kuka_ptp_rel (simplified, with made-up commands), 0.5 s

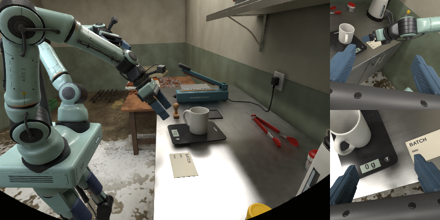R joints -29 10 0 119 114 -41 77, 423 -83 1053, 59 -7 -80, -12 -99 0, 94. L joints -1 -41 -11 124 44 66 112, 224 164 1272, 54 -78 -31, -75 -61 24, 94. Torso joints 337. Camera 411 -762 1322, 1 93 -37, 100 -3 -3

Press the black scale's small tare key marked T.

END
